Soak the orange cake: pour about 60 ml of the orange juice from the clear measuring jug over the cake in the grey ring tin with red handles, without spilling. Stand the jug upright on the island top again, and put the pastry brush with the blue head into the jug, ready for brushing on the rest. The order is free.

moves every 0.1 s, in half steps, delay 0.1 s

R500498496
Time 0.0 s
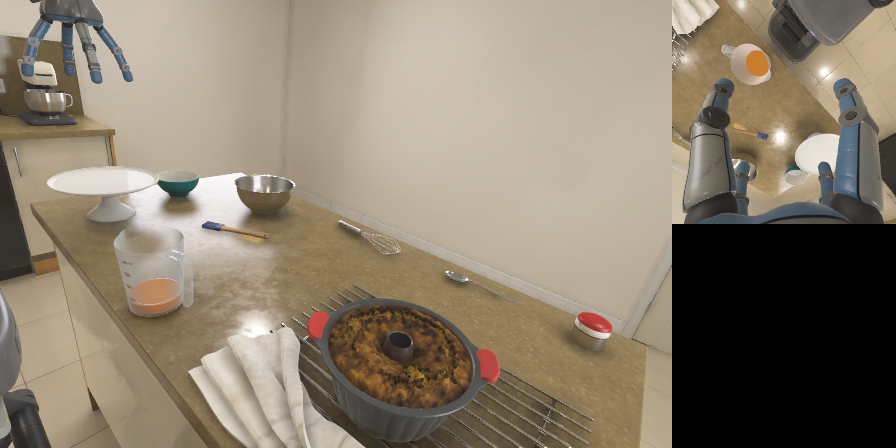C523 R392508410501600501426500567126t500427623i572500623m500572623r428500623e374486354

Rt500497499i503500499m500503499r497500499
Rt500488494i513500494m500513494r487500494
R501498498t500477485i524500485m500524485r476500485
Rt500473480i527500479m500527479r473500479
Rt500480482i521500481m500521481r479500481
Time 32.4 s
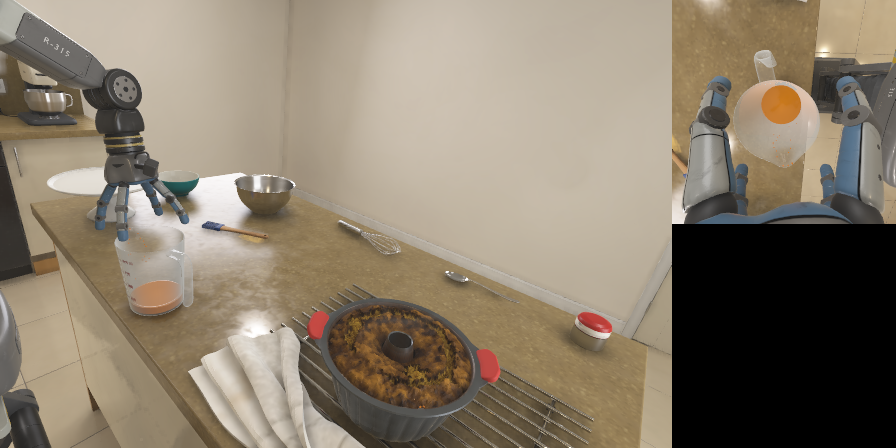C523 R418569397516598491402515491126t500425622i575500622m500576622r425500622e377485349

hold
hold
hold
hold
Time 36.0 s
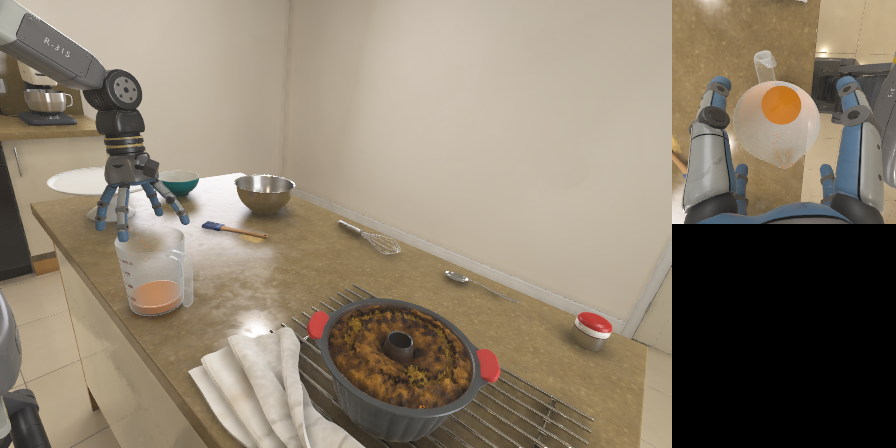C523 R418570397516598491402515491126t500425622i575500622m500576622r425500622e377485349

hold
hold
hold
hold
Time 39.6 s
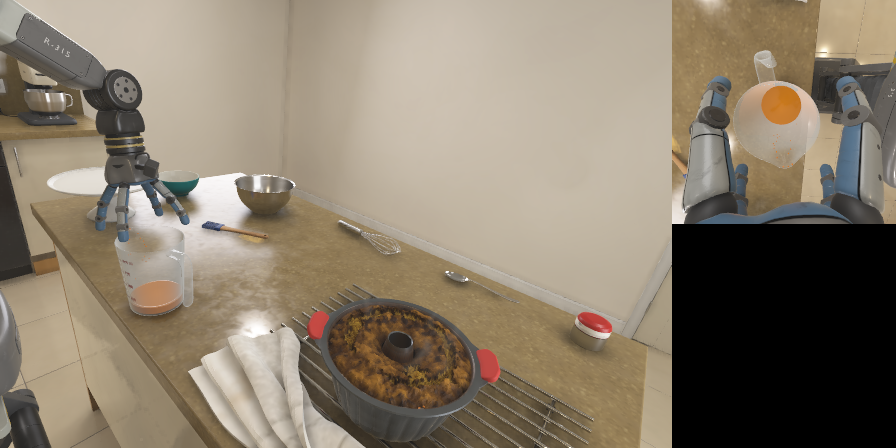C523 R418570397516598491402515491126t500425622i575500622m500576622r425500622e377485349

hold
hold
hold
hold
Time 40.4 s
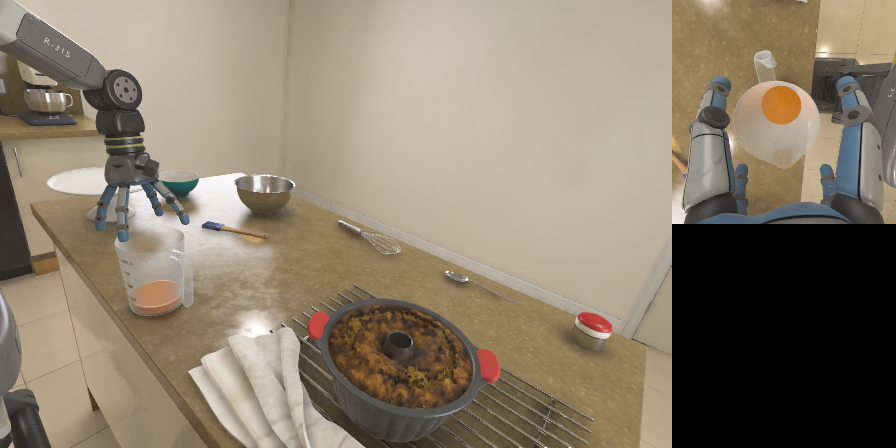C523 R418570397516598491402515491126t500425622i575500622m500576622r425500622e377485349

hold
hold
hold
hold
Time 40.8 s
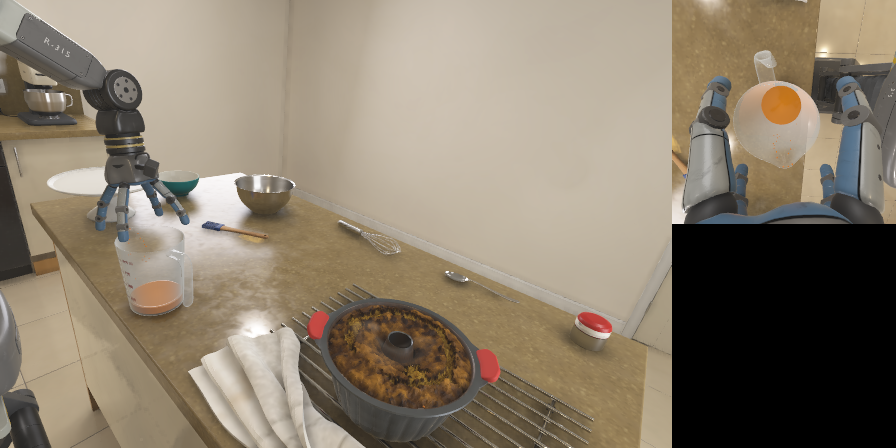C523 R418570397516598491402515491126t500425622i575500622m500576622r425500622e377485349

hold
R502500501t500494496i506500496m500505497r495500496
R502504505502502501500
R501510512i505500497r495500497
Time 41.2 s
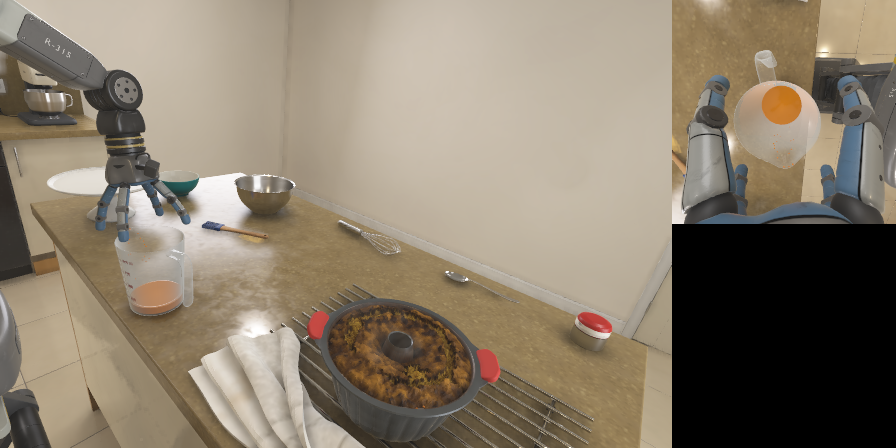C523 R418570397516598491402515491126t500422620i577500621m500577620r423500621e377485350

R500518513500502500500
R502530508500502500500
R505540503
R506544497
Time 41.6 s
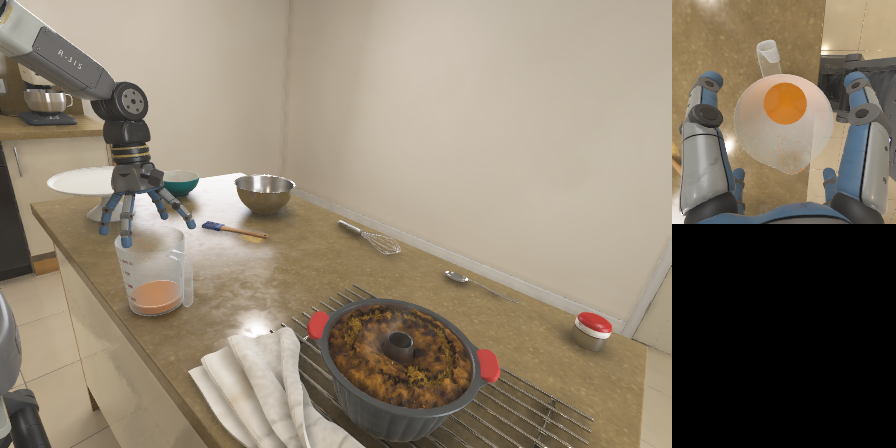C523 R419575400515598491401515492126t500419618i581500618m500580619r419500618e379486353

R506542494
R504532493
R503518495
R502508496
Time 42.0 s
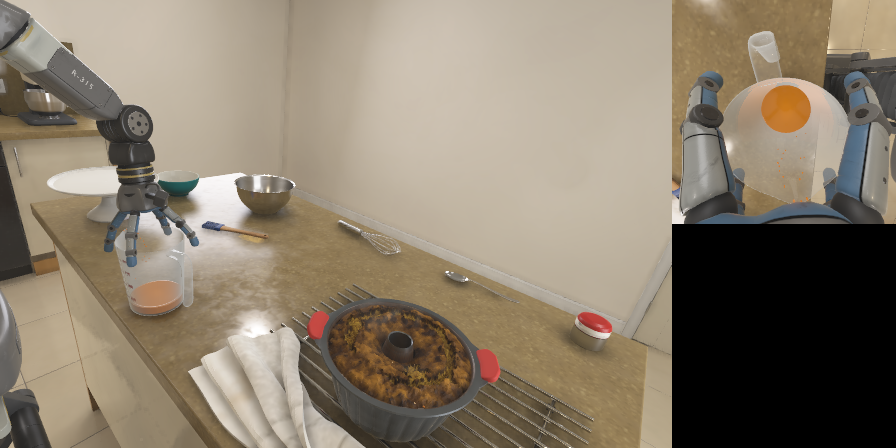C523 R420584399515598491401515493126t500419618i581500618m500580619r419500618e382488357

hold
hold
hold
hold
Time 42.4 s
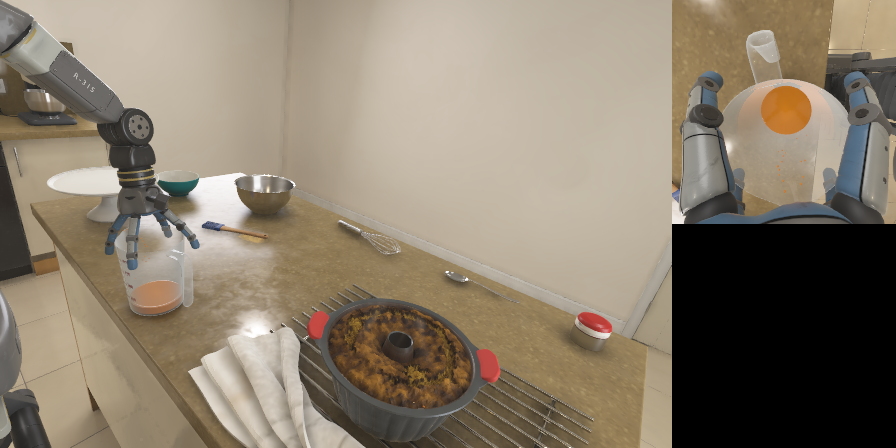C523 R420584400515598492401515493126t500419618i581500618m500580619r419500618e382488358

hold
hold
hold
hold
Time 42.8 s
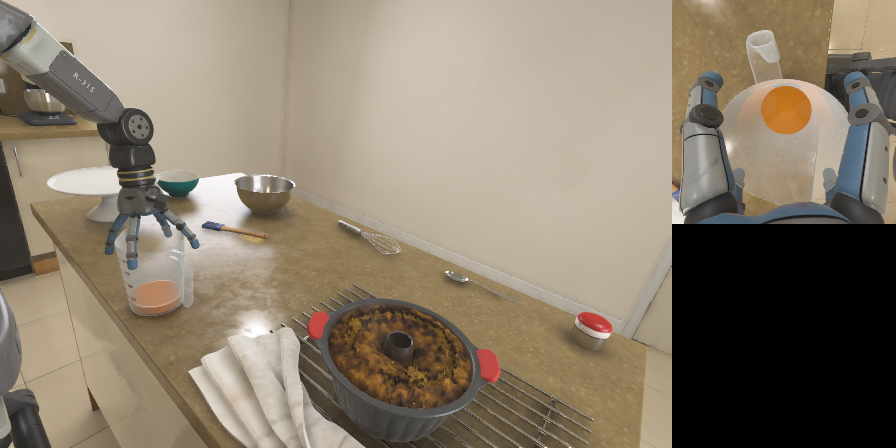C523 R420584399515598492401515493126t500419618i581500618m500580619r419500618e382488358

hold
hold
hold
hold
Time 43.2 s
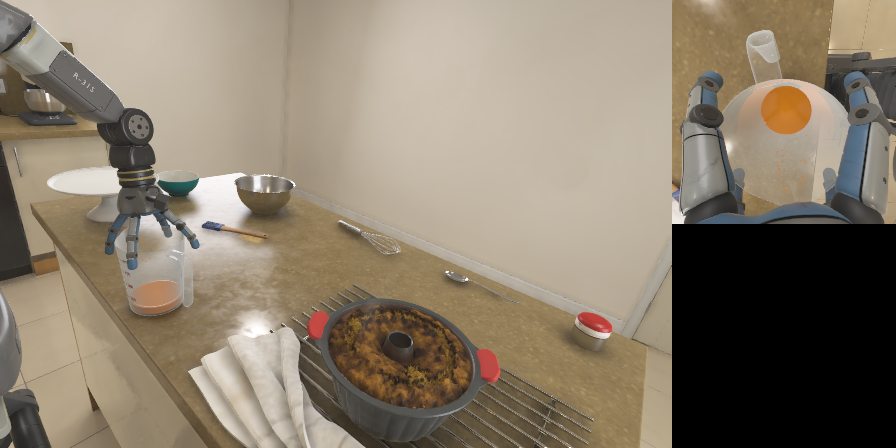C523 R420584399515598492401515493126t500419618i581500618m500580619r419500618e382488358

hold
Rt500506504i495500503m500495503r506500503
Rt500507504
Ri495500503m500495503r506500503
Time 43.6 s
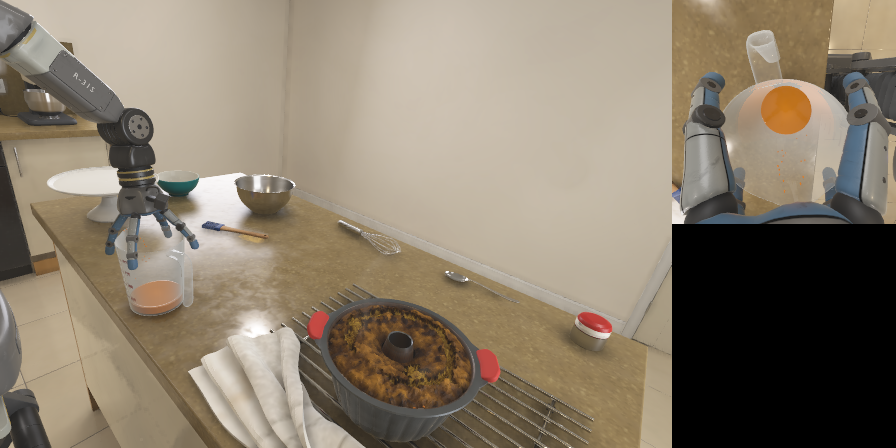C523 R420584399515598492401515493126t500422620i579500620m500579620r421500620e382488358

Rt500504502i495500503m500495503r504500503
Rt500502501i495500502m500495502r504500502
Rt500502501i494500501m500499500r505500501
Rt500503501i495500501m500501500r506500501
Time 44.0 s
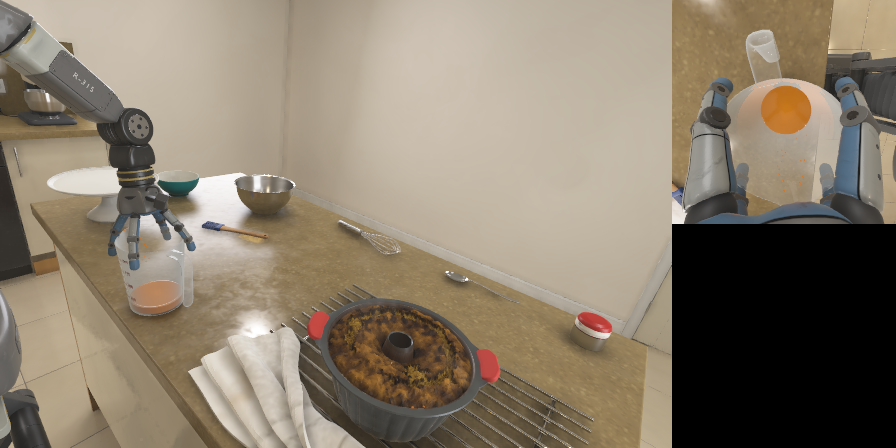C523 R420584399515598492401515493126t500427623i573500623m500574622r427500623e382488358

Rt500503500i495500500m500502499r505500500
Rt500503500i495500500r505500500
Rt500504500i499500500r504500500
Rt500504500i502500500r505500500
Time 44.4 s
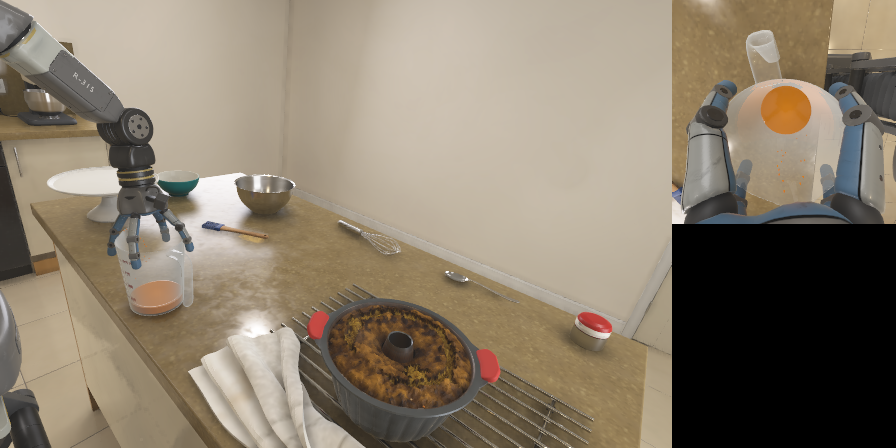C523 R420584399515598492401515493126t500431623i567500623m500576621r434500623e382488358

Rt500504500r505500500
Rt500503500r501500500
Rt500503500r499500500
Rt500503501i491500502m500493503r509500501
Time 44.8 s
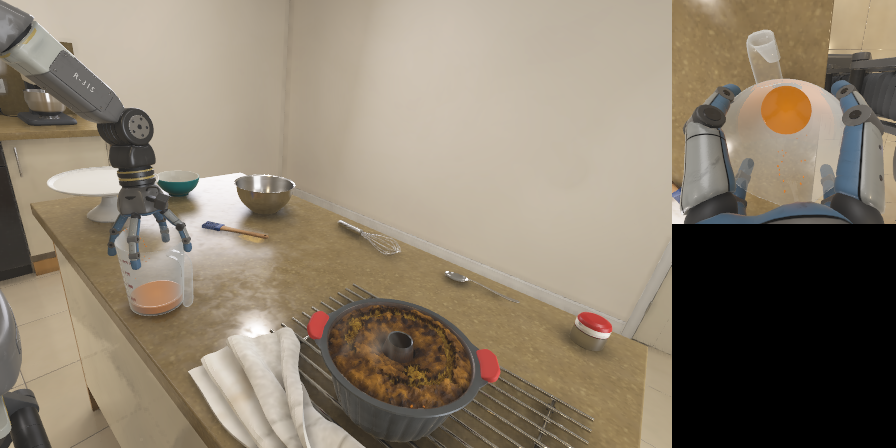C523 R420584400515598492401515493126t500435623i570500623m500576621r436500623e382488358

Rt500515503i472500504m500473507r528500501
Rt500528502i455500500m500455505r545500496
Rt500532500i452500498m500453502r550500493
Ri456500498m500460502r551500492
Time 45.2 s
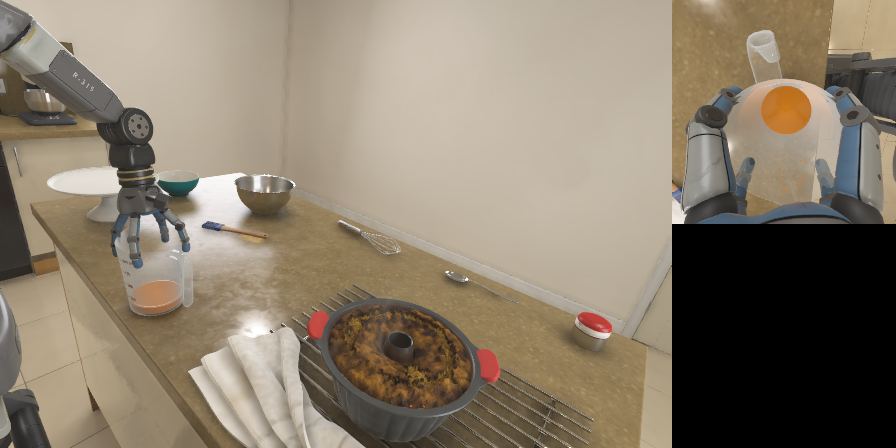C523 R420584399515598492401515492113t500438624i562500624m500565624r439500623e382488358

Rt500530500i457499498m499463502
Ri457499498m499463502r551499492
Ri457499498m499463502r551499492
Ri457498498m498463502r551498492
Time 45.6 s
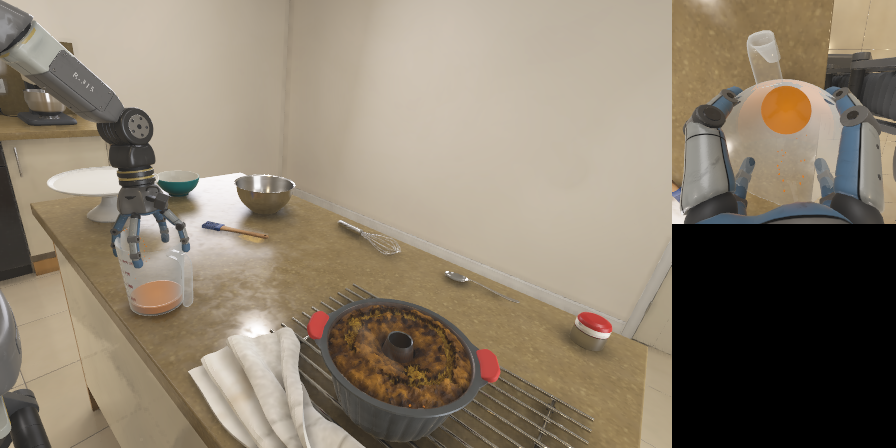C523 R420584399515598492401515492113t500438624i561500624m500565624r439500623e382488358

Ri457498498m498463502r551498492
Ri457497498m498463502r551498492
Ri457497498m497463502r551497492
Ri457496498m497464502r551497492
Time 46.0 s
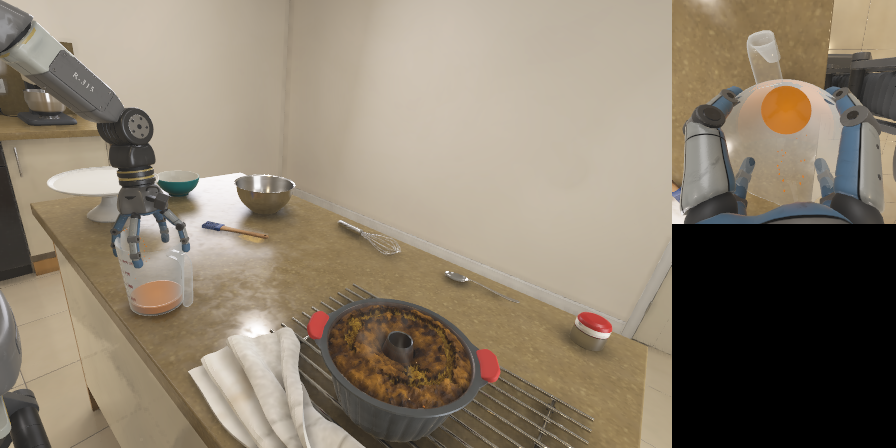C523 R420584399515598492401515492113t500438624i561500624m500565624r439500623e382488358

Ri457496498m497464502r551496492
Ri457496498m496464502r551496492
R499494497i457495498m496464502r551496492
R500490496i457495498m496464502r551495492
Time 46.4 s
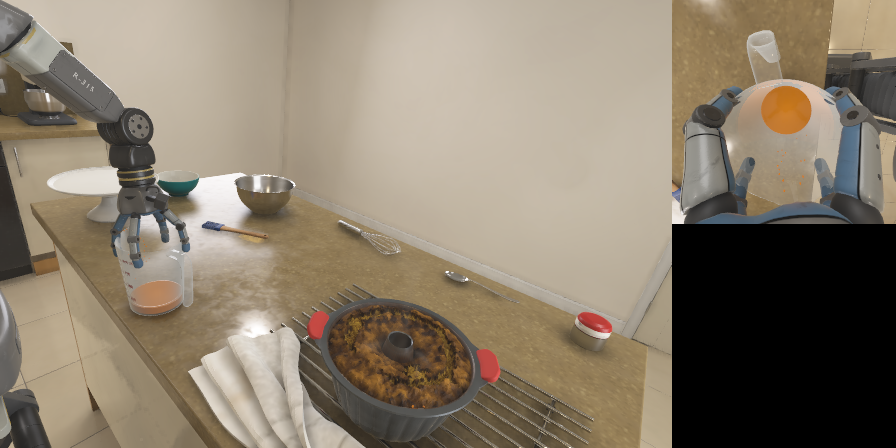C523 R420584399515598492401515493113t500438624i561500624m500565624r439500623e382488358

R499482493i457495498m495465502r551495492
R501476489i457494498m495465502r551495492
R511468483t499531500i457494498m495465502r551495492
R523464478499500497500t499531500i458494498m495466503r551495492
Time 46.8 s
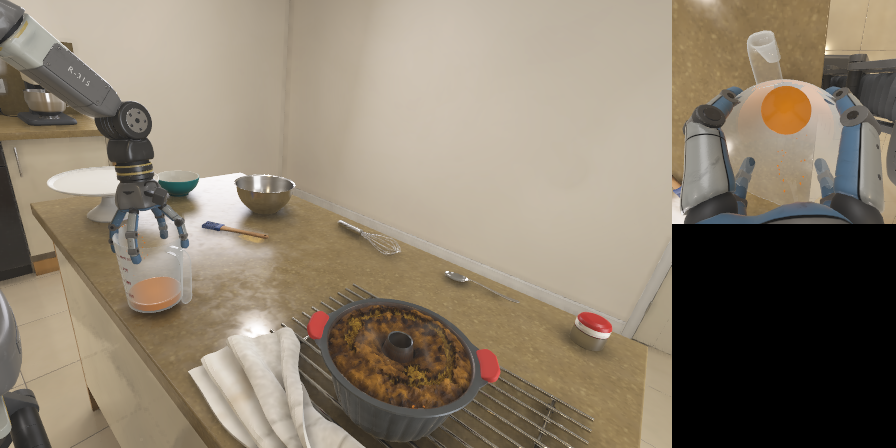C523 R420581398515598491401515492113t500438624i561500624m500565624r439500623e381487356

R534462470t499530500i458494498m495466503r551494492
R548460464498498495500i458494499m495467503r551494492
R563460458496498491500t499530501i458493499m494467503r551494492
R574462453494498490500t499530501i458493499m494467503r551494492
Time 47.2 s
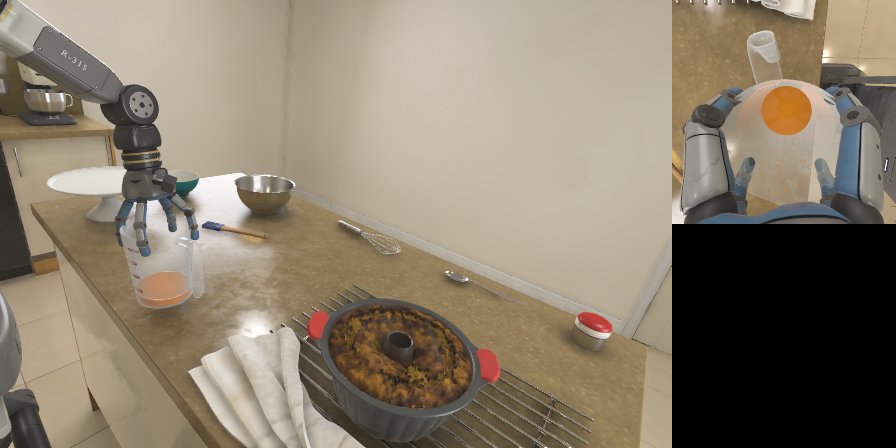C523 R429573392518598491402518491113t500439624i561500624m500565624r439500623e381486351

R583464449494498490500t499531501i459493499m494468503r551494492
R589464447493498487500t499531500i459493499m494468503r551494492
R591464448492498485500t499531500i459493499m494469503r551493492
R591464448492498485500t499531500i459492499m493469503r551493492
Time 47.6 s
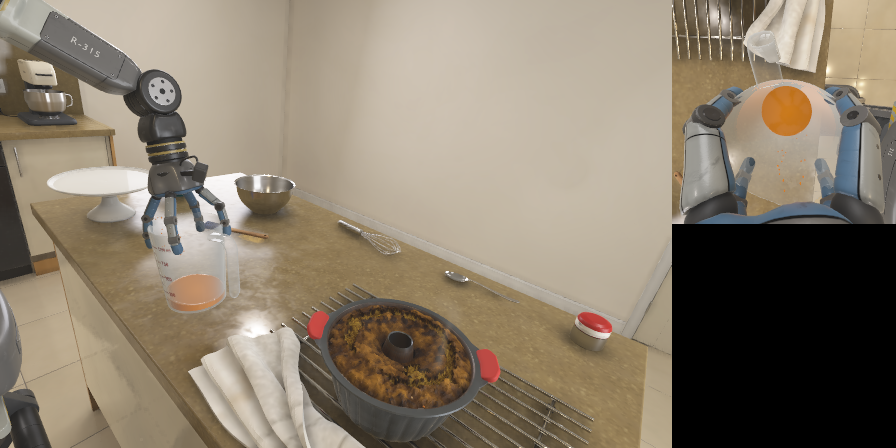C523 R448566381526596486404525489113t500439624i561500624m500565624r439500623e384486349

R590464450492498485500t499530501i459492499m493470503r551493492
R591462451491496482500t499530500i460492499m493470503r551493491
R591462451491496479500t499531500i460492499m493470503r551493491
R590460450491498479500t499531500i460492499m493471503r551493491
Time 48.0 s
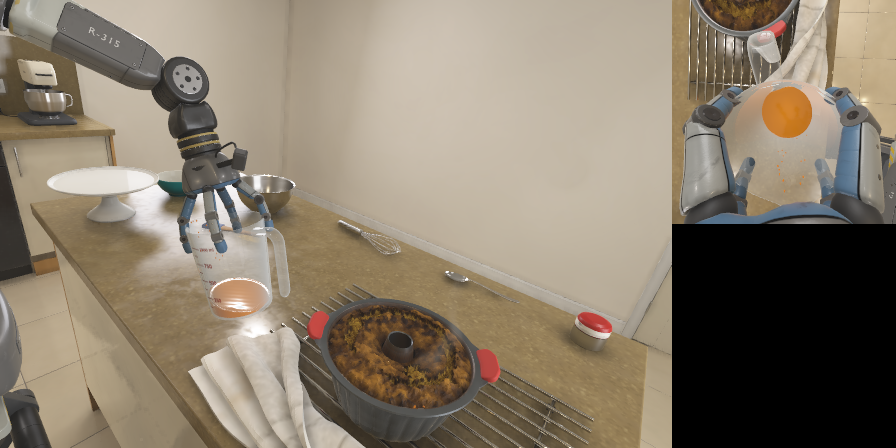C523 R465559372536592482407533486113t500439624i561500624m500565624r439500623e389487348

R589460452491498479500t499530500i460492499m493471503r551492492
R591460453491498479500t499530500i461491499m492471503r550492492
R591464453489498478500t499530500i461491499m492472503r551492492
R591470453490498477500t499530500i461491499m492472503r551492492
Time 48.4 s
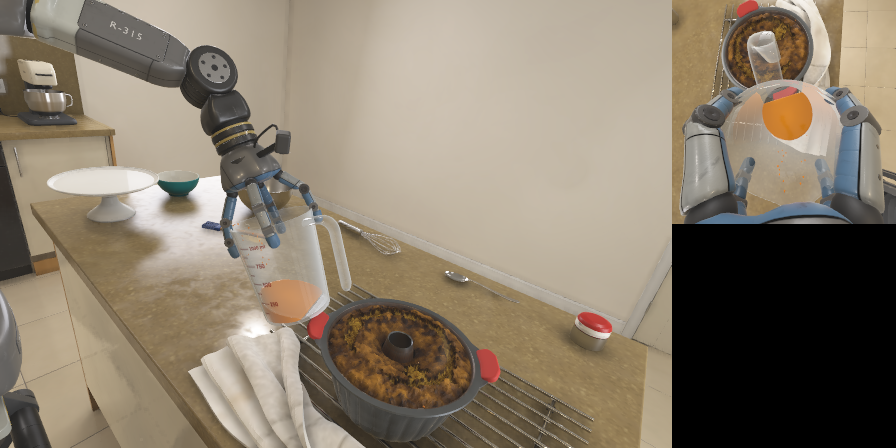C523 R487550361550583476413546482113t500439624i561500624m500565624r439500623e397490348

R591478451488498476500t499530501i461491500m492472504r551492492
R591484451489498474500t499530500i461491499m492473503r551492492
R593492452487498473500t499531501i462491500m492473504r551492492
R593500452488498471500t499531501i462490500m491474504r551491492
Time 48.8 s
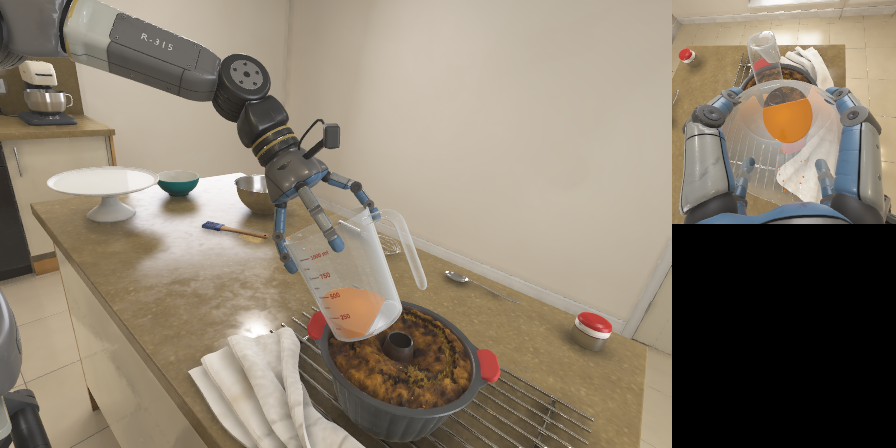C523 R507546350563571470423559476113t500439624i561500624m500565623r439500623e406495347

R592508454488498471500t499530501i462490500m491474504r551491492
R590512455488498471500t499531501i462490500m491474504r551491492
R586514457488498471500t499531501i462490500m491474504r551491492
R577516462487498473500t499531501i463490500m491475504r551491492
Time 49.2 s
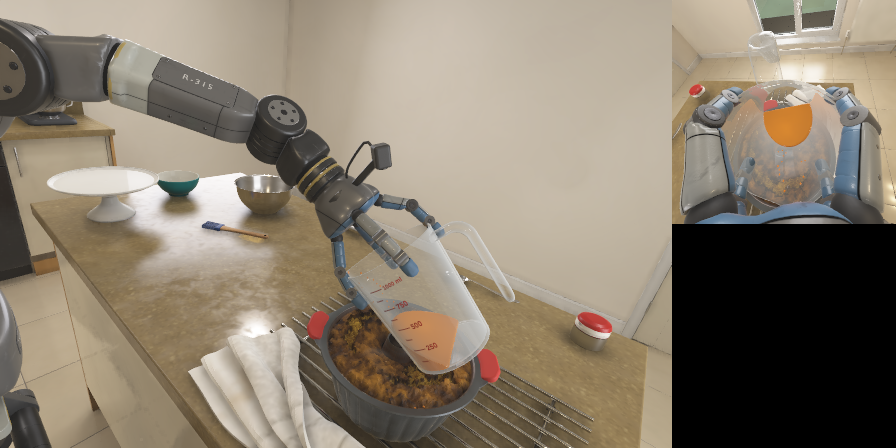C523 R528548340576555465435570470113t500439624i561500624m500566624r439500623e417505346

R567520468489498474500t499531500i463490500m491475504r551491492
R560522473490498477500t499531500i463489500m490476504r551491492
R551524477492498480500t499531500i463489500m490476504r551490492
R540524480493498483500t499531501i463489500m490476504r551490492
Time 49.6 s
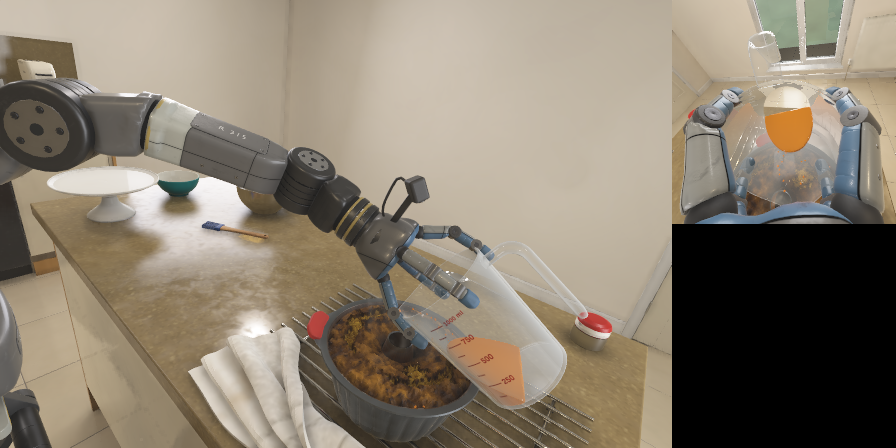C523 R542553333584538462448577463113t500439624i561500624m500566623r439500623e427517344

R530522486494498486500t499531501i464489500m490477504r551490492
R523518492495498488500t499531500i464489500m490477504r551490492
R517514493497500489500t499531500i464489500m490477504r551490492
R511510492498500492500t499531500i464488500m489478503r551490491
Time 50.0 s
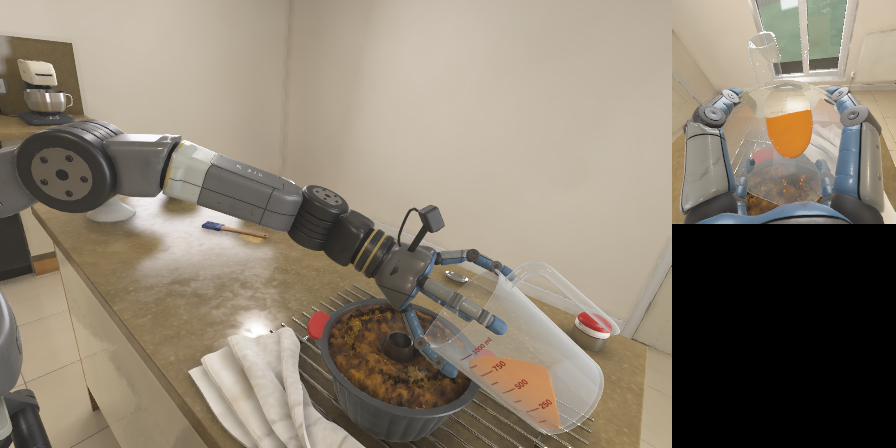C523 R549558330587529461455580460113t500439624i561500624m500566623r439500623e432528343

R507506495t499531500i464488500m489478503r552490491
R504502497499500497500t499531500i465488500m489478503r551490491
R500498500499500497500t498530500i465488500m489479504r551489492
Rt498530500i465488500m489479503r551489491
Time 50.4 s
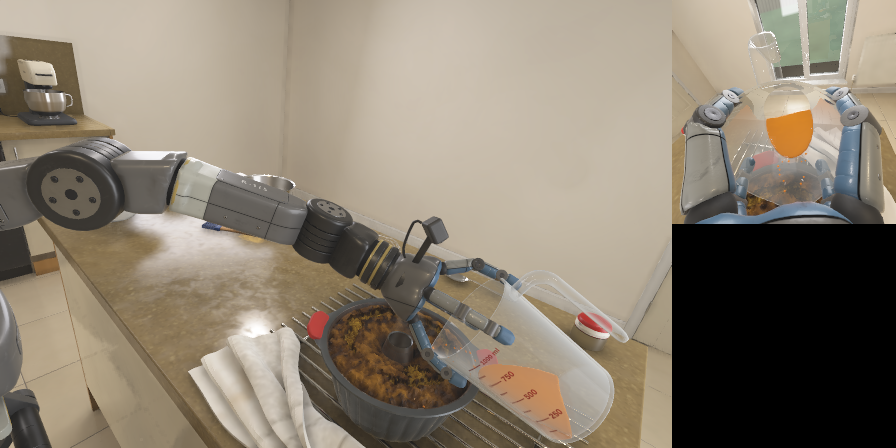C523 R551560329588527461457581459113t500439624i562500624m500566623r439500623e434533343

Rt498530500i465488500m489479503r552489491
Rt498530500i465488500m489479504r552489491
R496496498t498530500i465488500m489479504r551489491
Rt498530500i465487500m489479503r551489491
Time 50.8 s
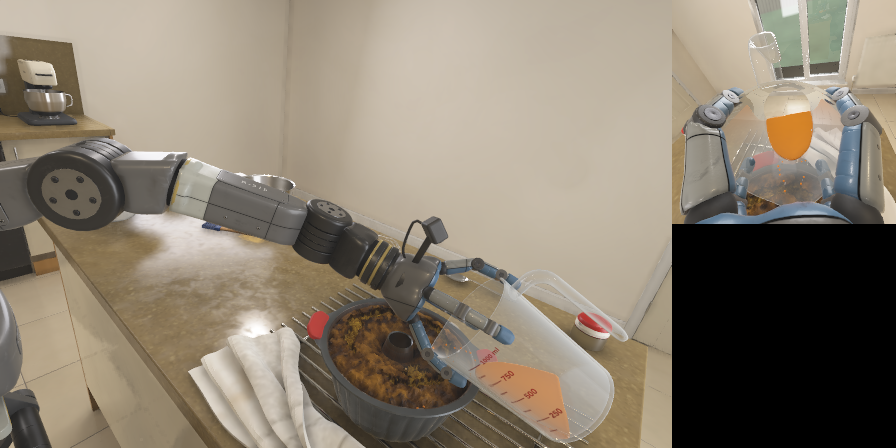C523 R551560329588527461457581459113t500439624i562500624m500566623r439500623e434533343

Rt498530500i465487500m489479504r552489491
Rt498530500i466487500m489480504r551489491
Rt498530500i466487500m490480504r551489491
Rt498530500i466487500m490480504r551488491
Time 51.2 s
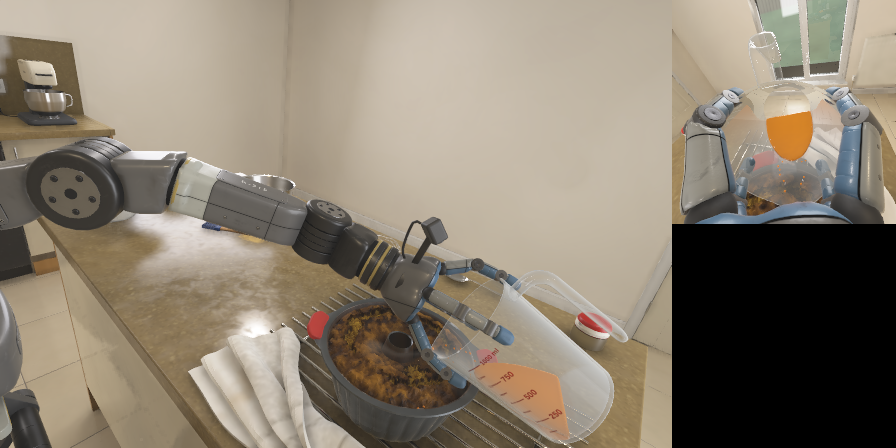C523 R551560329588527461457581459113t500439624i562500623m500566623r439500623e434533343

Rt498530500i466487500m490480504r551488491
Rt498530500i466487500m490480503r551488491
Rt498530500i466486501m490481504r551488491
Rt498530500i466486501m490481504r551488491
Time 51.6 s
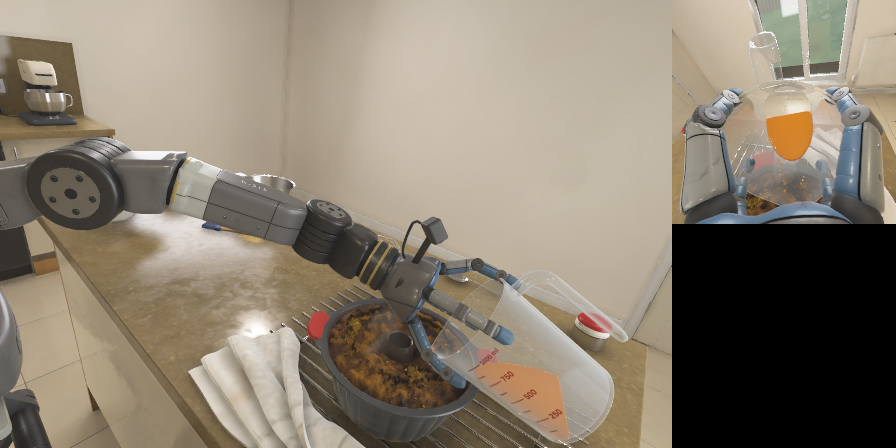C523 R551560329588527461457581459113t500440624i562500623m500566623r439500623e434533343

Rt498530500i466486500m490481504r551488491
Rt498530500i467486501m490481504r552488491
Rt498530500i467486501m490481504r552488491
Rt498530500i467486500m490481504r551488491
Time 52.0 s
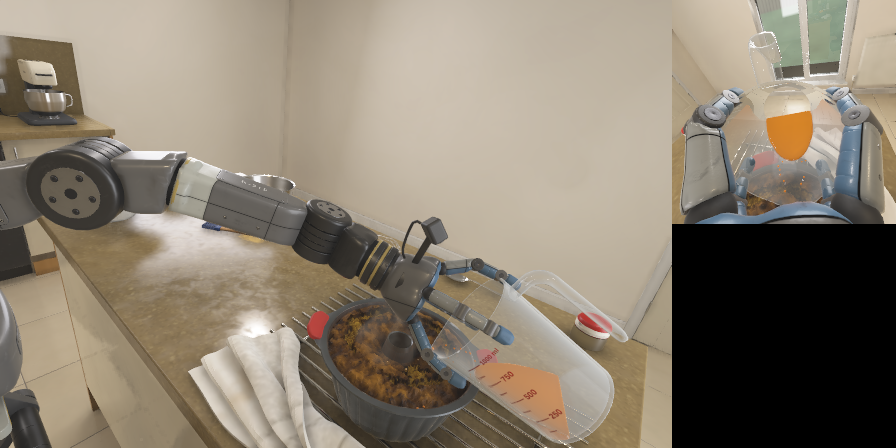C523 R551560329588527461457581459114t500440624i562500623m500566623r439500623e434533343

Rt498530500i467485500m490481504r551488491
Rt498530500i467485500m490481504r551488491
Rt498530500i467485501m490481504r552489491
Rt498530500i467485501m490481504r552489491
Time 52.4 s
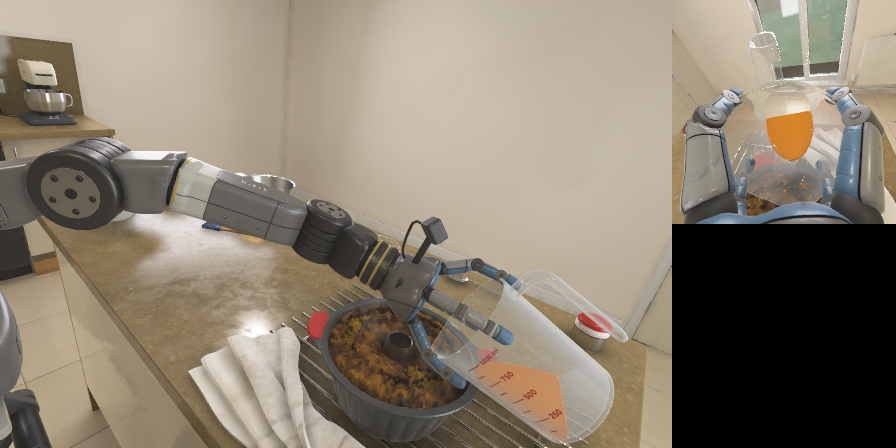C523 R551560329588527461457581459114t500440624i562500623m500566623r439500623e434533343

Rt498530500i467485501m490481504r551489491
Rt498530500i467485501m490481504r551489491
Rt498530500i467485501m490481504r551489491
Rt498530500i467485501m490481504r552489491
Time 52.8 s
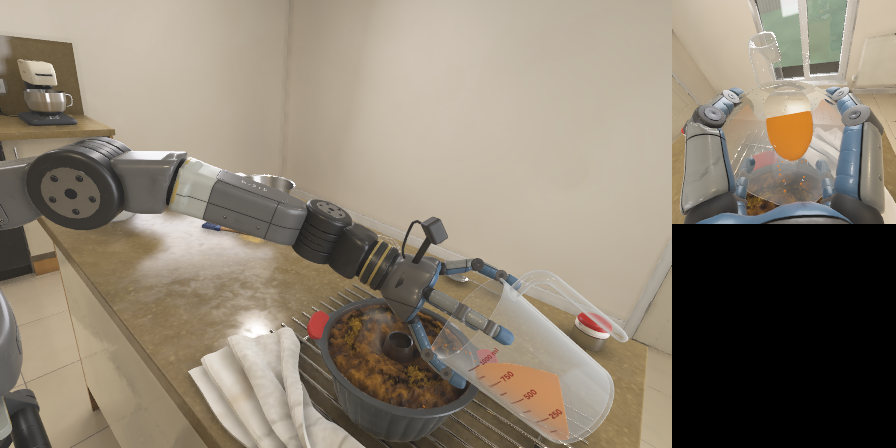C523 R551560329588527461457581459113t500440624i562500623m500566623r439500623e434533343

Rt498530500i467485501m490481504r552489491
Rt498530500i467485501m490481504r551489491
Rt498530500i467485501m490481504r551489491
Rt498530500i467485501m490481504r551489491
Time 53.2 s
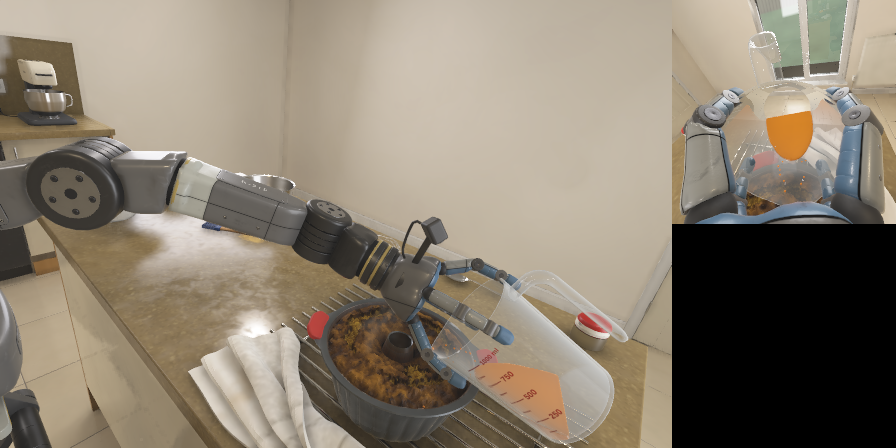C523 R551560329588527461457581459113t500440624i562500623m500566623r439500623e434533343

Rt498530500i467485501m490481504r552489491
Rt498530500i467485501m490481504r552489491
Rt498530500i467485501m490481504r551489491
Rt498530500i467485501m490481504r551489491
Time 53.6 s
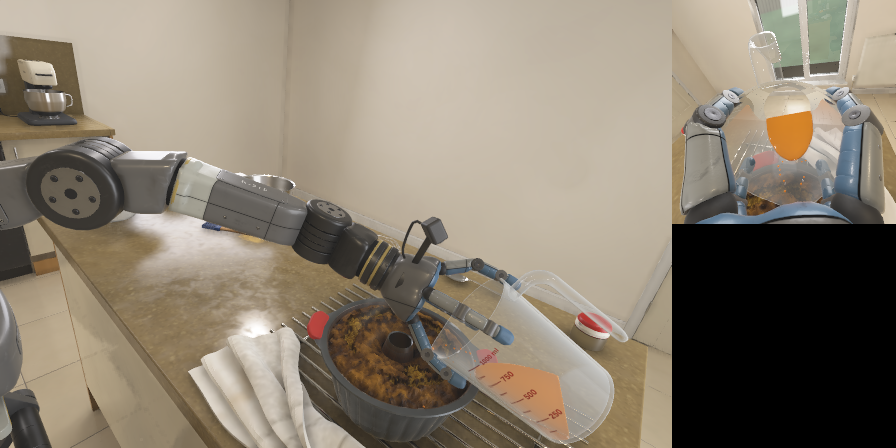C523 R551560329588527461457581459114t500440624i562500623m500566623r439500623e434533343

Rt498530500i467485501m490481504r551489491
R497496501499500497500t498530500i467485501m490481504r552489491
R497496501498500495500t498530500i467485501m490481504r552489491
R496498503498500495500t498530500i467485501m490481504r551489491
